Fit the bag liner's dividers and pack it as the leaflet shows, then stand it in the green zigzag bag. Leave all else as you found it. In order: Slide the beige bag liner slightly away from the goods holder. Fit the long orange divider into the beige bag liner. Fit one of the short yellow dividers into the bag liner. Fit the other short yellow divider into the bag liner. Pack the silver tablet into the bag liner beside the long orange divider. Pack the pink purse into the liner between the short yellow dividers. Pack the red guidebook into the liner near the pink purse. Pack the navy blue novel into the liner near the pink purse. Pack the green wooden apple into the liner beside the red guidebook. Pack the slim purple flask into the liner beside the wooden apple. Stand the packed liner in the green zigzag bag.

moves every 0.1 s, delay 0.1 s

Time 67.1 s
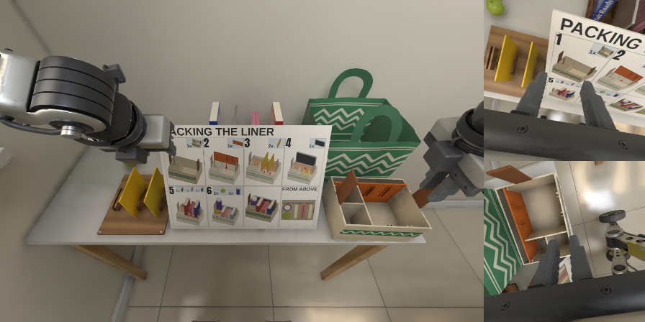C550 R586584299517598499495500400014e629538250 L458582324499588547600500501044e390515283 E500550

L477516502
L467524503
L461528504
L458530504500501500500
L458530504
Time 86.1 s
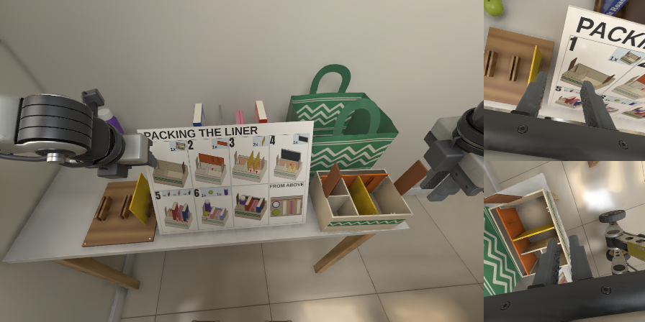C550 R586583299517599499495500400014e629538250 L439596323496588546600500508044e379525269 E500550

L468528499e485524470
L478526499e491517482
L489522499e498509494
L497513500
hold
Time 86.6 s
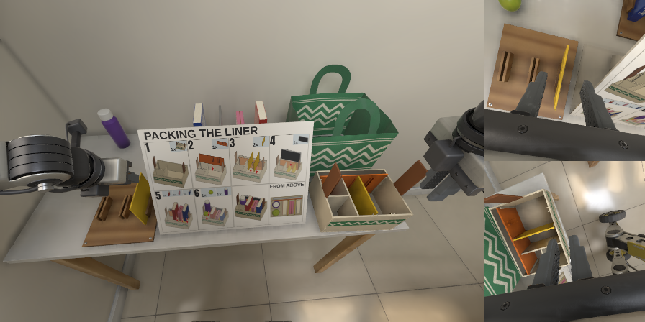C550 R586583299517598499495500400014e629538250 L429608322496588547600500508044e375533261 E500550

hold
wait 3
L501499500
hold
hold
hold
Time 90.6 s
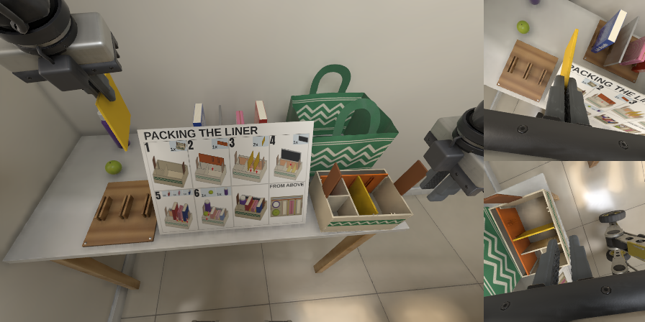C550 R586583299517598499495500400014e629538250 L450548331482589543593500537003e393505281 E500550

L544489516500482500500
L545498516500482500500
L543504515500482500500
L537505512500485500500
L528504509500489500500
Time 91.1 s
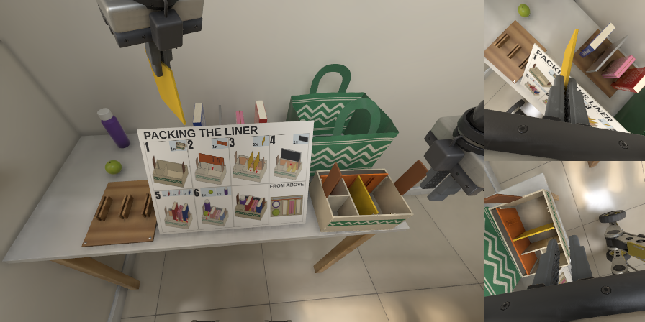C550 R586583299517598499495500400014e629538250 L471546338470589534577501564003e421498297 E500550

L514502505
L504501502
L500501500
hold
L500500500 B500500499
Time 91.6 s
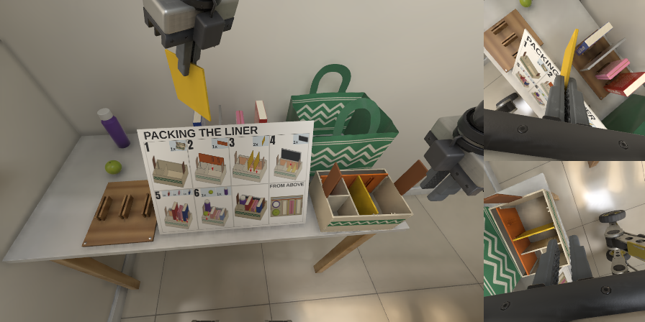C550 R586583299517598499495500400014e629538250 L476547340468589532573501569003e426498299 E500550

B500500494
B500500483
B500500471
R501500499 B500500459
R501500499 L501500500 B500500449
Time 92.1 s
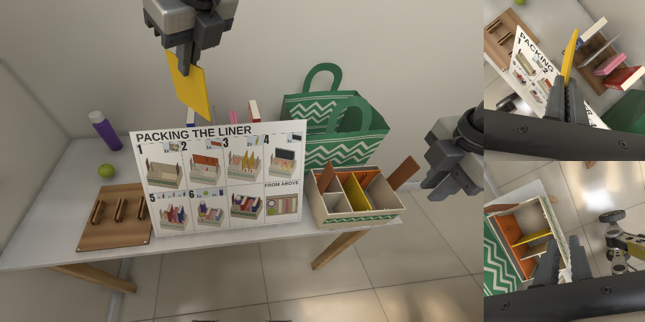C550 R586583299517598499495500400014e629538250 L476547340468589532573501569003e426498298 E500550

L501500500 B500500440
B500500433
L501500500 B500500427
R501500499 B500500423
B500500422
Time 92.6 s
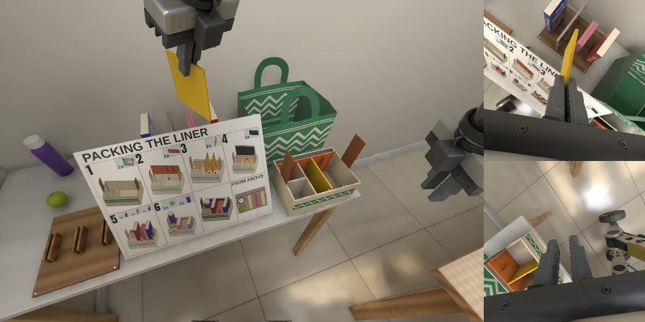C550 R587583299517598499495500400014e629537250 L477547340468589532573502569003e426498299 E500550

B500500423
B500500425
B500500430
B500500436
B500500444
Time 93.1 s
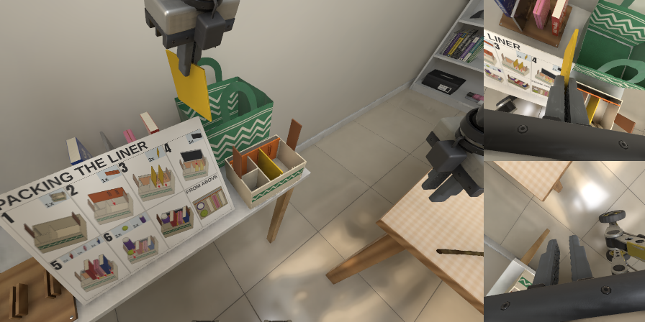C550 R587583299517599499495500400014e630537247 L476547340468589532573502569003e428498300 E500550

R499500501 B500500454
B500500465
L499500500 B500500476
B500500488
R499500501 L498500500
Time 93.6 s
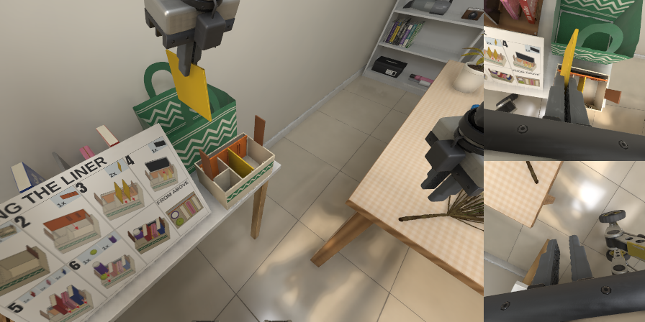C550 R587583299517599499495500400014e629538250 L476547340468589532573502569003e426498299 E500550

hold
hold
hold
L509507506
L519516513
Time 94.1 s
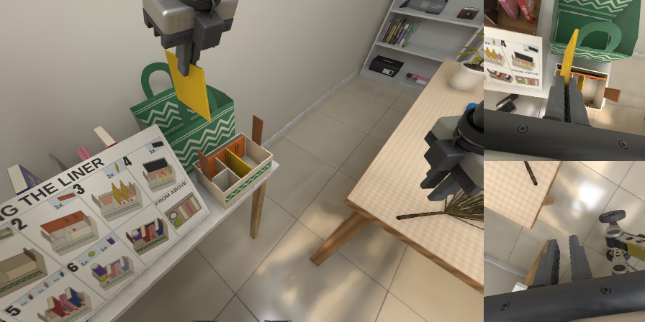C550 R586583299517598499495500400014e629538250 L476547340468589532573501569003e427499299 E500550

L529524518
L534527521
L535529523
L535529523
L536529523
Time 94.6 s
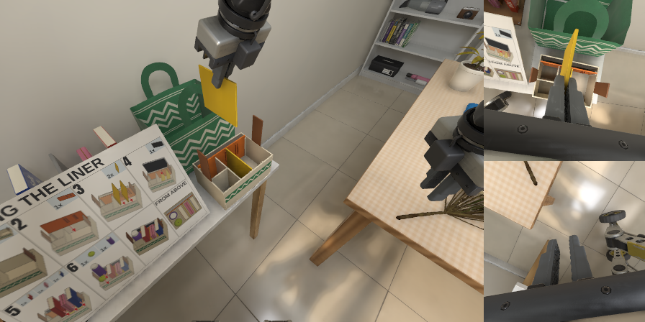C550 R586583299517598499495500400014e629538250 L492560351467589532572502569003e447508305 E500550

L535528522
L529523519
L521517514
L511509507
hold
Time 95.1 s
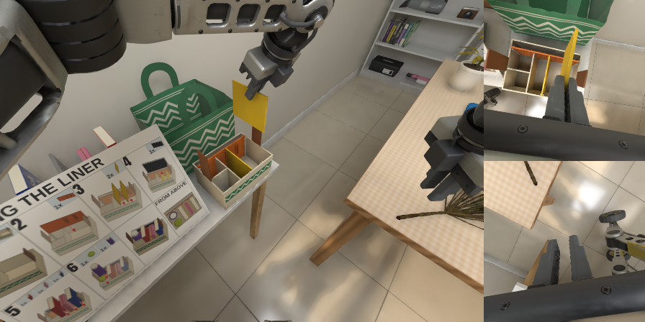C550 R586583299517598499495500400014e629538250 L507573360468589532573502569003e464517306 E500550

L500500501
hold
L500500500
hold
hold
hold
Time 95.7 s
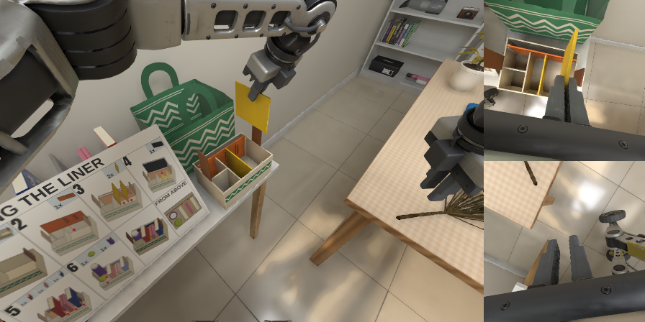C550 R586583299517598499495500400014e629538250 L508573360468589532573501569003e464518306 E500550

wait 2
L499511499501499500500
L499522499502499500500
L499534500
L499539501501500500500
L500540500
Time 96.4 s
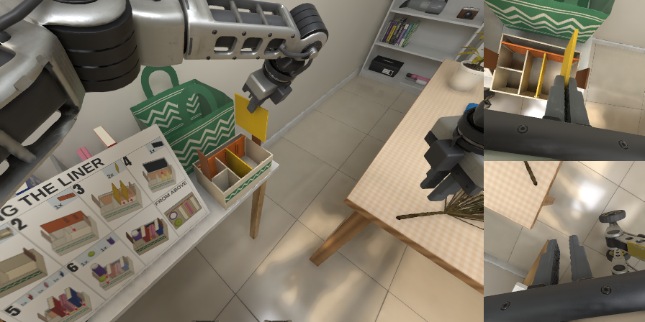C550 R586583299517598499495500400014e629538250 L507588360467588534572500569003e463524307 E500550

L500537500
L500529500
L501521499
L501511499
L500503500
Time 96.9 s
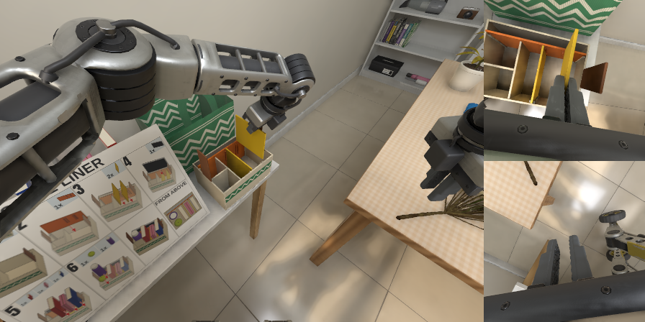C550 R586583299517598499495500400014e629538250 L507600360467588534572500569003e465532307 E500550

hold
hold
L500501500
L500503500
L499504500
L499505500
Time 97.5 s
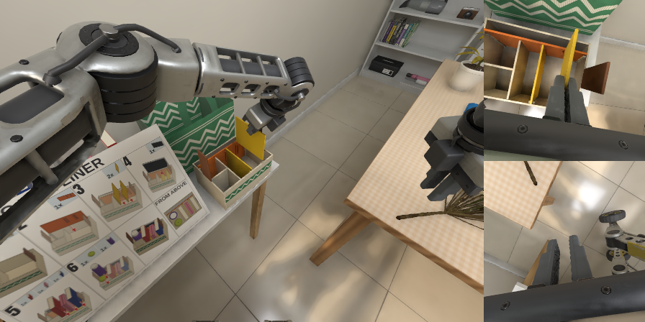C550 R586583299517598499495500400014e629538250 L507601360468588534572500569003e465532307 E500550

L499505501
L499505501
L500507501
L500510500
hold
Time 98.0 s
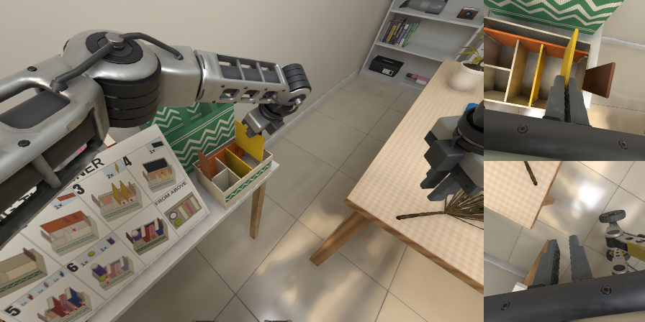C550 R586583299517598499495500400014e629538250 L507604361467588534572500569003e465534307 E500550

L500503500
hold
hold
L500511500
L500522500
L500530500
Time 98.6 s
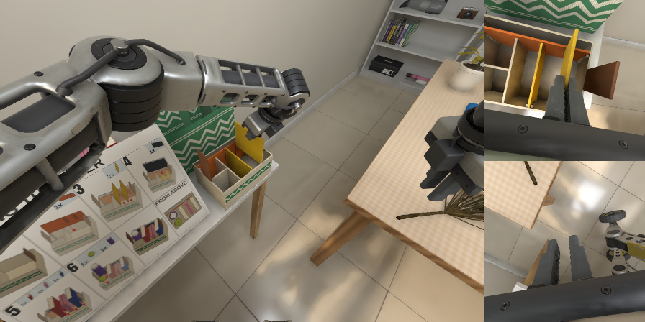C550 R586583299517598499495500400014e629538250 L507608361467588534572500569003e467538307 E500550

L500532500
L500532499
L501528500
L500521500
L500514500
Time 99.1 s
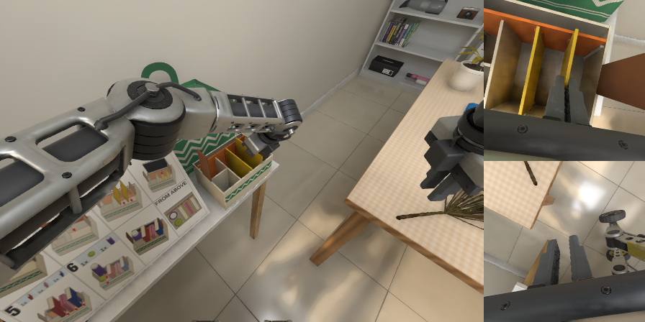C550 R586583299517598499495500400014e629538250 L507624361467588534572500569003e471548304 E500550

L500506500
L500502500500500500511
hold
hold
hold
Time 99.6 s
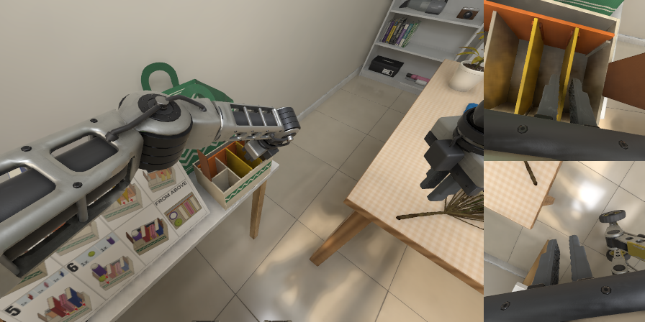C550 R586583299517598499495500400014e629538250 L507627361467588534572500569014e471549303 E500550

hold
hold
L500485500
L500469500
L500456501
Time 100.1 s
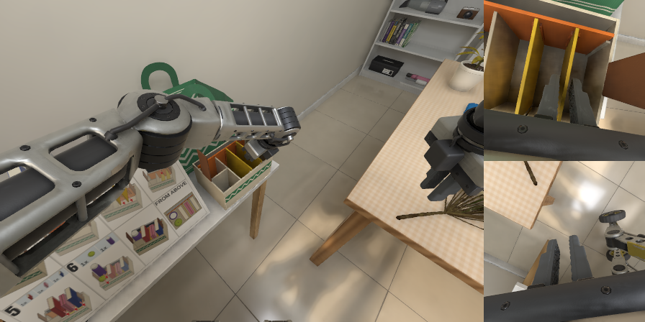C550 R586583299517598499495500400014e629538250 L507622361467588534572500569014e469545305 E500550

L500451500
L498446499
L495446497
L486448495
L476453492499500499534
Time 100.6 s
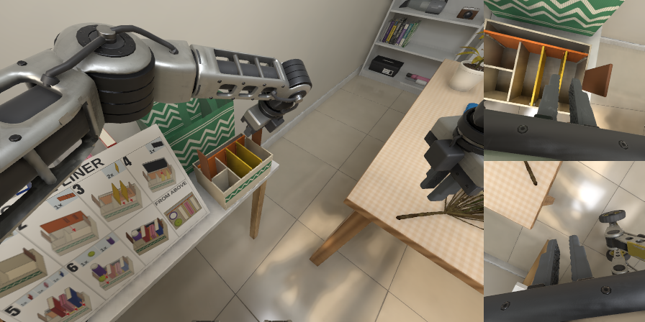C550 R586583299517599499495500400014e629538250 L505595360468588534572500569014e460527308 E500550

L465462488e457466501
L457471484498499499500
L452479482
L449484482498499499500
L447488483
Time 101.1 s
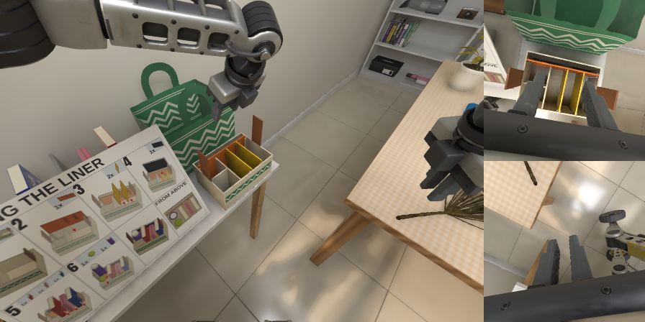C550 R586583299517599499495500400014e629538250 L484578352469589533572500569048e433513306 E500550

L447490484498499499500
L446493485
L445496486498500499500
L445498487
L445500488499499499500e456502470
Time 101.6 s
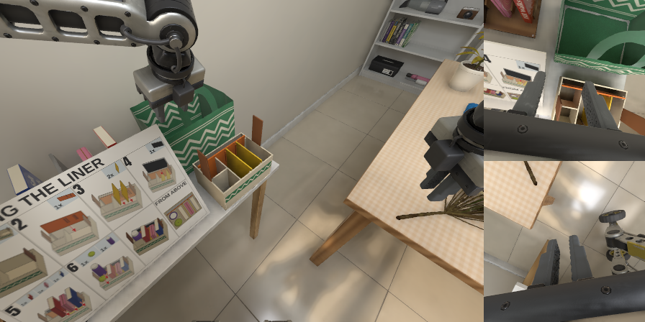C550 R586583299517599499495500400014e629538250 L456573344471591530572500570048e405511295 E500550

L445502489498499499500
L445505490
L446508492499499499500
L446511493499499499500
L446513494
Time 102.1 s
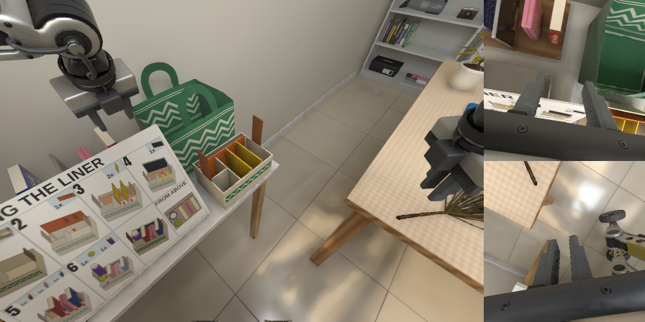C550 R586583299517599499495500400014e629538250 L426576339473592528571499571048e384517276 E500550

L446515496498500500500e477514466
L447518497498499499500e483514471
L448520498e486513473
L448522499
L449522500499500499500
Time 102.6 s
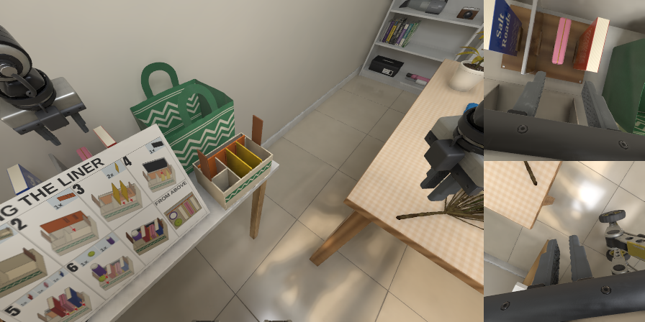C550 R586583299517599499495500400014e629538250 L398585337474593526570500571048e375525260 E500550

L450524500
L453524501
L466526501500500500500
L481525500
L493516500
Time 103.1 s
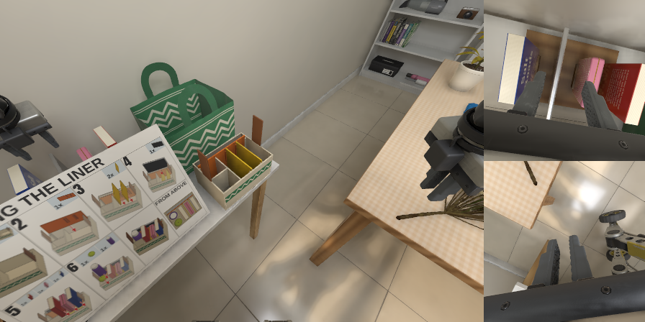C550 R586583299517598499495500400014e629538250 L375599337476594524570500571048e373530256 E500550

L498505500500499500500
hold
hold
L501512501500500500484
L502524501
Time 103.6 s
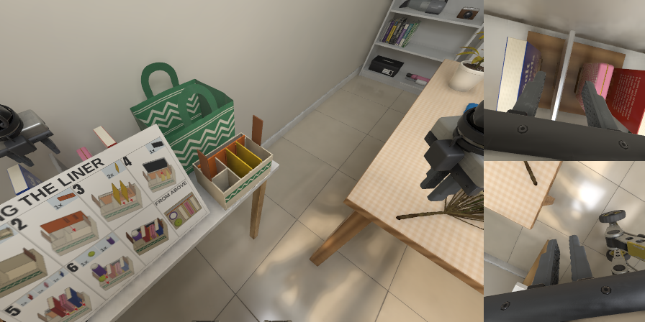C550 R586583299517598499495500400014e629538250 L374601337475594524570500572048e374530257 E500550

L501531500499499500500
L500530500
L500526500
L500521500
L500512499
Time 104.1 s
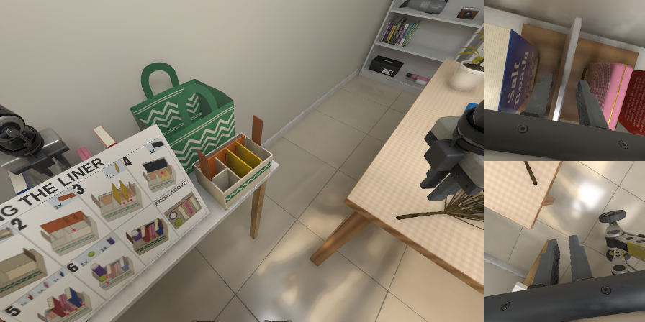C550 R586583299517598499495500400014e629538250 L374617338475594523569500572032e375533262 E500550

L500504499
hold
L501500500500500500468
hold
hold
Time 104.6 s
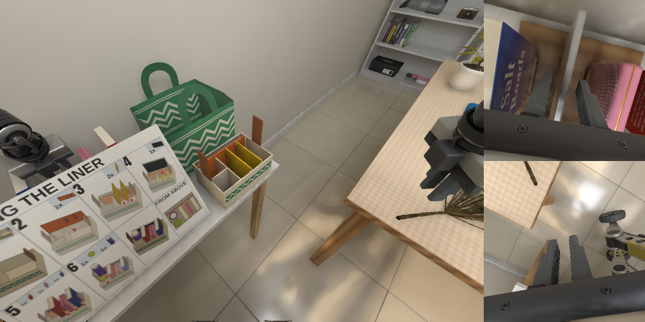C550 R586583299517598499495500400014e629538250 L374619337475594523569500572015e375533262 E500550

hold
hold
hold
L500486500
L500471500
L500457501
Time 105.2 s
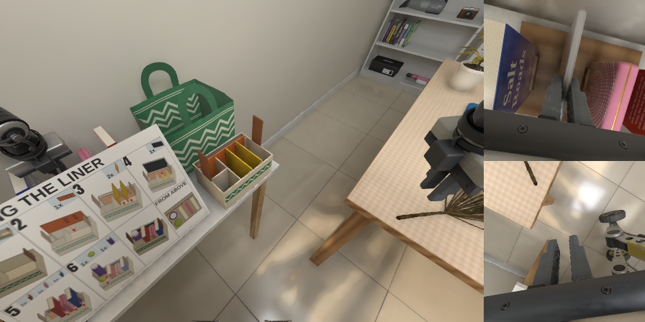C550 R586583299517598499495500400014e629538250 L374613337475594523569501572009e375532260 E500550

L501451501
L505448503501503500500
L512449506500505500500
L522452511500509500500
L530457515500513500500
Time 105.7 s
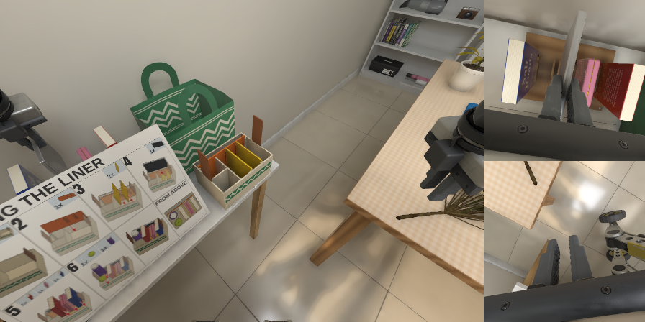C550 R586583299517598499495500400014e629538250 L379587340477594525574500567009e374528257 E500550

L534461517500515501500e507485517
L536463519500516501500e509484520
L538463519500516500500e510482519
L538464518500516500500
L539464518500516500500
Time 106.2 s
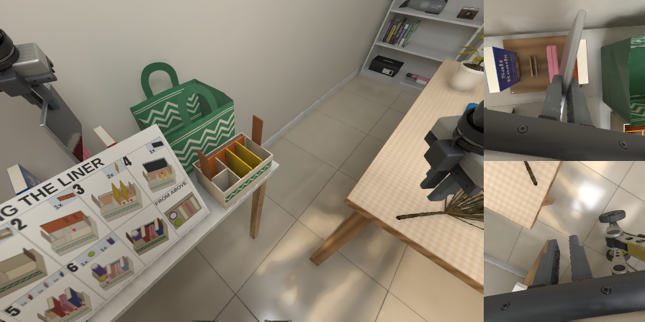C550 R586583299517598499495500400014e629538250 L401565350485594530592501540009e379520267 E500550

L540466517500517501500
L542468516501518501500
L543471515501518500500
L544475513500518500500
L544478512500518500500
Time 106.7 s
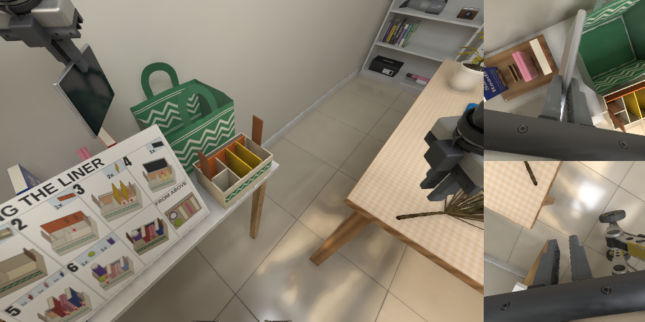C550 R586583299517598499495500400014e629538250 L421551358495594533599502511009e388512278 E500550

L544481511500518500500
L544484509500518501500e521488517
L545486507501518501500e522488516
L546488506501518500500e522491516
L546491505500518500500
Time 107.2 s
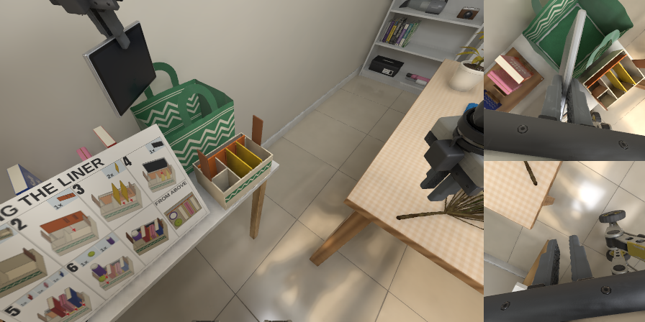C550 R586583299517598499495500400014e629538250 L446543362505594534597503477009e399506288 E500550

L545493504500518500500
L546496503500518500500
L546498502501518500500
L546501501501518500500
L546504501501518500500
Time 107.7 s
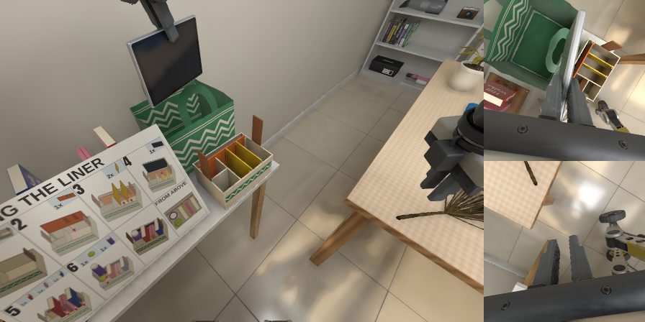C550 R586583299517598499495500400014e629538250 L470541364516594530584503446009e413506297 E500550

L543515500500517501500
L539528500500515500500
L525541500500510500500
L512547500500505500500e500517505
L503542499
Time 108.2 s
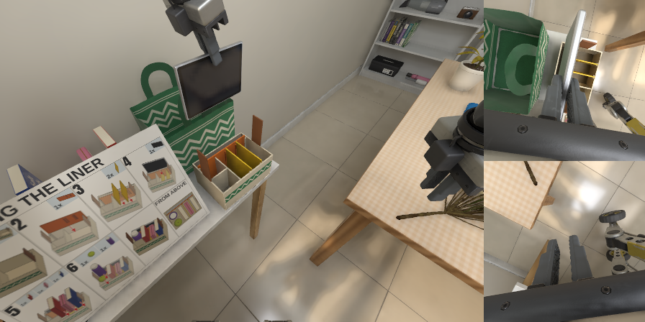C550 R586583299517598499495500400014e629538250 L487558364522594526569504428009e421513303 E500550

L500531499
L499516499
L500504500
hold
hold
L500512500
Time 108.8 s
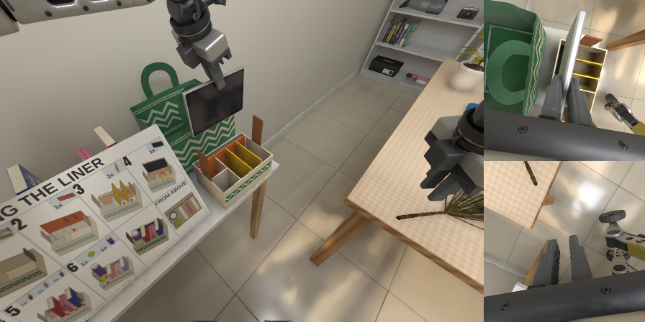C550 R586583299517598499495500400014e629538250 L487567364522594526569504428009e420516303 E500550

L500527501501501500500
L499540501
L499545501
L498546501
L498544501
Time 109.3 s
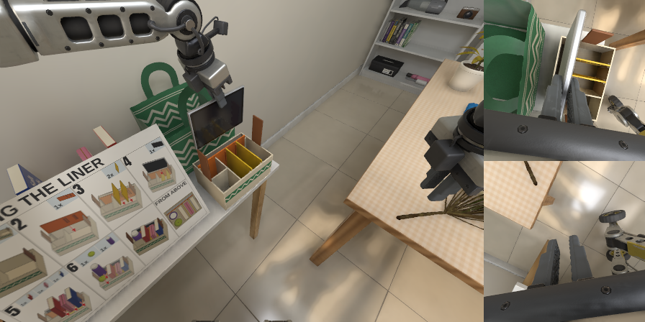C550 R586583299517598499495500400014e629538250 L487585364522594527569504428009e419526305 E500550

L498541501
L499539500
L499538501500500501500
L499537501
L498531500
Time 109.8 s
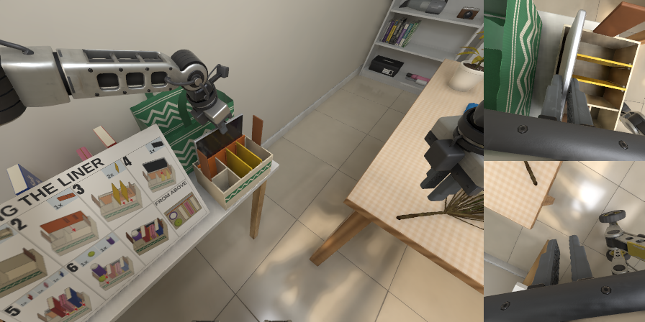C550 R586583299517598499495500400014e629538250 L486610365521594526569505428009e422537306 E500550

L499523500
L499519500
L500516500
L499509500
L500503500500500500511
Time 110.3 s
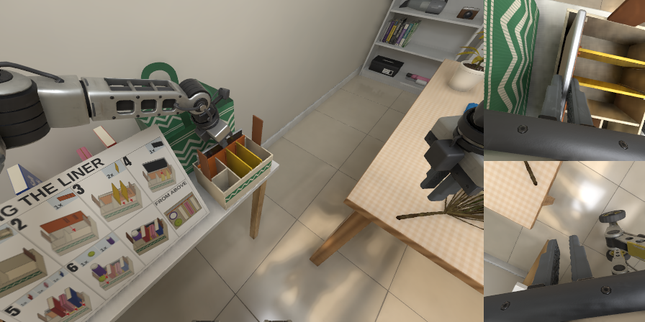C550 R586583299517598499495500400014e629538250 L486619365521594527569505427009e423543306 E500550

hold
hold
hold
hold
hold
L499485500
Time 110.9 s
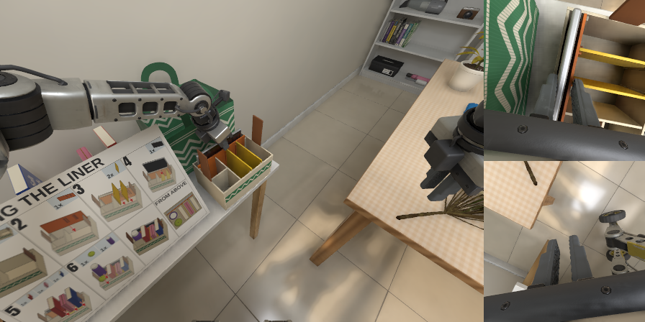C550 R586583299517598499495500400014e629538250 L486620366521594527569505427020e424543306 E500550

L500469500e494480500
L500456500e493473500
L500450500500500500532
L500445500
L499444500499499500500
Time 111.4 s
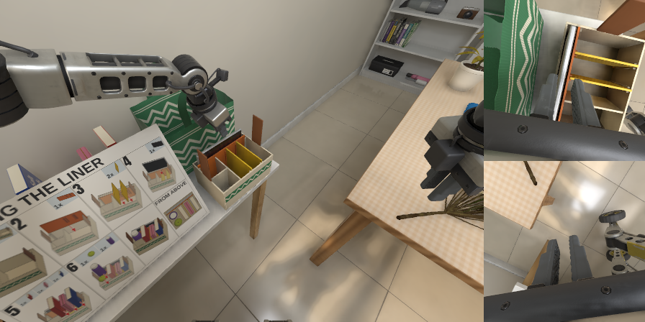C550 R586583299517598499495500400014e629538250 L486599366522594527569505428040e420530305 E500550

L494445497499497500500
L487448494500494500500
L476456490499488500500
L467466486499484500500
L463479484499482500500
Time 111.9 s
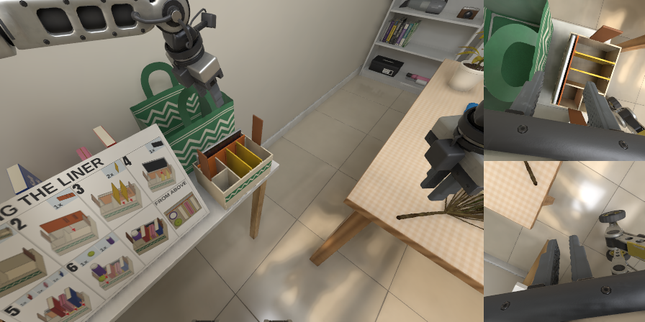C550 R586583299517599499495500400014e629538250 L476571361517594529580504440052e411517300 E500550

L461489484499481500500e473489481
L461495484498481500500e474492480
L461498484499481500500e475496480
L461501485499481500500e476500480
L461502487499481500500e478500480
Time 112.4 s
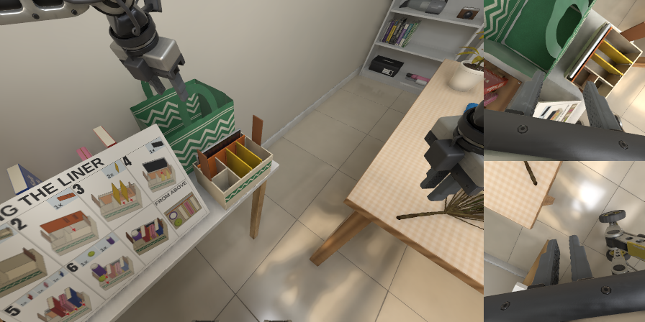C550 R586583299517599499495500400014e629538250 L455568353507594532596503472052e396515289 E500550

L461504489498481500500
L461505490498481500500
L460507491499481500500
L459509492499481500500
L459510494499481499500
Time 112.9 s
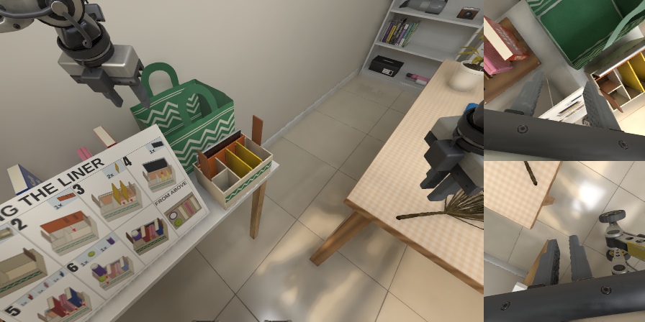C550 R586583299517599499495500400014e629538250 L436571348497595531600502503052e386517279 E500550

L459512496499481499500
L459514498499481500500
L459515500499481500500
L459516501500481500500e493504489
L458518502500481500500
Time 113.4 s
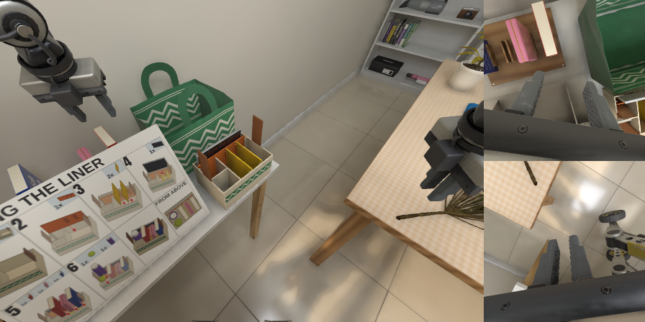C550 R586583299517599499495500400014e629538250 L414578347488596526592501538052e381522271 E500550

L458518502500482499500
L459520502499482499500
L461526502500482499500
L466533502500484500500
L478535501500490500500
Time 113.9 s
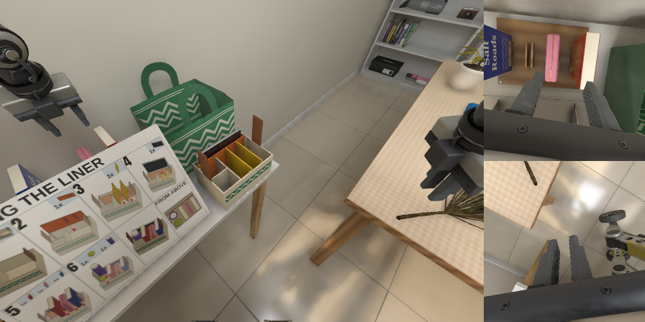C550 R586583299517599499495500400014e629538250 L392590348482596521574500567052e379526269 E500550

L491531500500496500500
L498518500
hold
hold
hold
